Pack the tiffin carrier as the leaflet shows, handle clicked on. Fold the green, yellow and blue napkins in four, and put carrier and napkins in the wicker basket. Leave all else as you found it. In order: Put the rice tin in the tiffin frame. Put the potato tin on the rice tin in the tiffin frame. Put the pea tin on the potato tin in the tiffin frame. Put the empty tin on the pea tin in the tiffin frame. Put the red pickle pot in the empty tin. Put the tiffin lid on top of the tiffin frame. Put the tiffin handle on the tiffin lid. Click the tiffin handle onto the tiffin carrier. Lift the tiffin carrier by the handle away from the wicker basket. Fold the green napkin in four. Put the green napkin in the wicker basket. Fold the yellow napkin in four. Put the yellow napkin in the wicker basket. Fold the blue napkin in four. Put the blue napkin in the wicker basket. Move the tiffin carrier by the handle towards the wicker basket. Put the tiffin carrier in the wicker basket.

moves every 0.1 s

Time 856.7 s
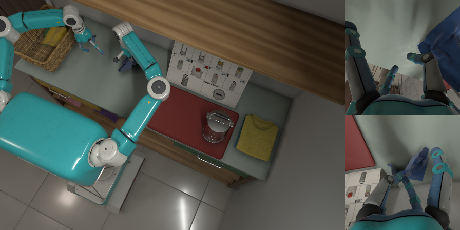C570 R449775429501600500486500599000t500495625i575500622m500506624r424500622e485737369 L393783455513599493560498580030t500521623i596500608m500478623r404500609e316730440

R493482486500509501500e504482492 L489491488495494494500
R494482485500510501500 L489490488495494494500
R494482485500510500500 L489490487496493494500
R494482486500510500500e502485493 L489491488496493494500
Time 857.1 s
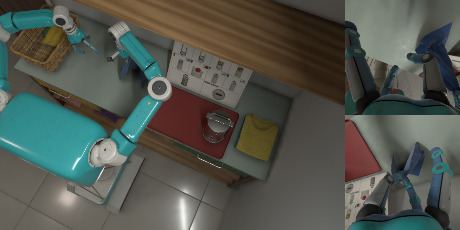C570 R446768423500600500501500600000t500495625i575500622m500506624r424500622e487731366 L388780450523597488551498586030t500521623i596500608m500478623r404500609e305730440

R493482487500510500500e500479492 L489491488496494494500
R494482487500510500500e500482492 L490491487496495494500
R494482487500510500500 L492493487496495493500
R495483488500510500500 L493494488496496493500
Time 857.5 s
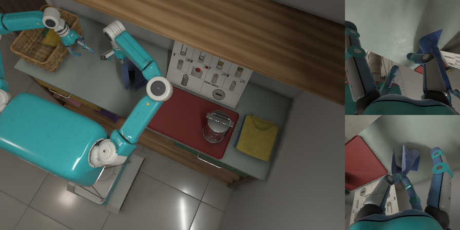C570 R444761418500600500516500599000t500495625i575500622m500506624r424500622e487724363 L384777445533593485544499590030t500521623i596500608m500478623r404500609e296730438

R495483488500510500500 L495494488496497492500
R495483489500510500500t500528477m500466467 L497496487496497492500
R495484490500510500500 L498497487496498492500
R495484490500510500500t500529476e498485493 L498497487496499491500
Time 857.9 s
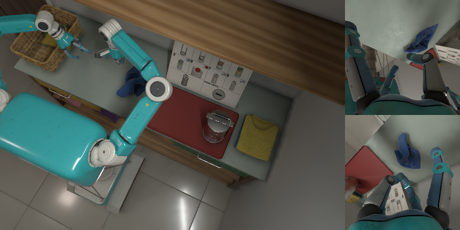C570 R442754414501600500531500595000t500496624i575500622m500502622r424500622e487720361 L383775440545587481540500592030t500521623i596500608m500478623r404500609e288731436

R496484490500509500500t500516489i503500499m500480486r497500498e498481490 L499497487497498491500
R496483490500509500500i506500498r495500497e498483491 L499497486497498491500
R496484490500510501500i507500497r494500497 L499498486497499491500
R495484490500510500500t500515490i497500501m500482488r503500501 L499498487496499491500
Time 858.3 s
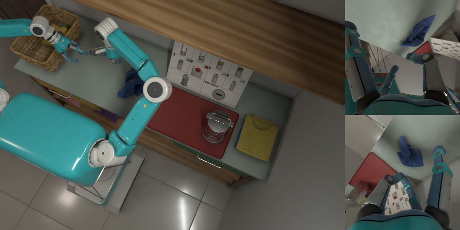C570 R440747410500600500544500590000t500495624i580500620m500502622r420500620e486713357 L383775434556580478537499593030t500521623i596500608m500478623r404500609e281733434

R495484490500510500500t500511492i494500503m500487491r506500503 L499497487496498492500
R496484490500510500500t500506496m500494496r506500503 L498497487497498492500
R496484490500510500500t500503497i498500501m500498498 L500498487497498491500
R496485491500510500500i504500498r496500498 L501498487497498491500
